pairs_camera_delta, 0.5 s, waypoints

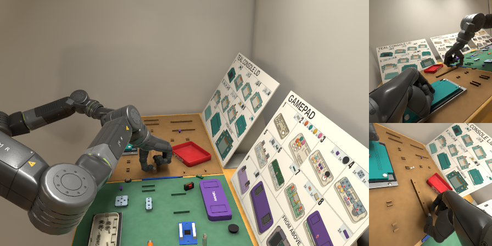R -88 139 996, 1 91 41, 72 -29 63, 6, tips 17 32 106, 18 62 108, 6 43 74, -10 40 65, -21 38 58. L -222 50 1158, 40 90 -17, -85 44 29, 0, tips 21 -44 80, 17 -50 125, 6 -43 74, -10 -40 66, -22 -39 60. Base. Camera 538, -1 -91 -41

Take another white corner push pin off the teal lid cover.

R: position x=-16 y=-33 z=+9 grip=+2 thumb thumb_x=+0 thumb_y=-1 thumb_z=+0 index index_x=+0 index_y=+1 index_z=+0 middle middle_x=+0 middle_y=+1 middle_z=+0 ring ring_x=+0 ring_y=+0 ring_z=+1 little little_x=+0 little_y=+1 little_z=+1 | L: position x=+0 y=+4 z=+1 rotation rx=+0.1 ry=-0.1 rz=+0.4 thumb thumb_x=+0 thumb_y=+0 thumb_z=+0 index index_x=-1 index_y=-5 index_z=+0 middle middle_x=+0 middle_y=+0 middle_z=+0 ring ring_x=+0 ring_y=+0 ring_z=+0 little little_x=+0 little_y=+0 little_z=+0 | base forward=+0 left=+0 turn_left=+0.0
